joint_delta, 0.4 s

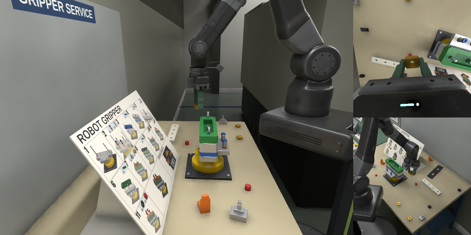R joints -51 36 106 0 38 -16, 361 267 961, 0 0 -100, -92 39 0, 38. Torso joints 543. Base. Camera -294 848 1201, 77 -55 -32, -59 -81 -3

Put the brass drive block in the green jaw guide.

R366441514503547743490
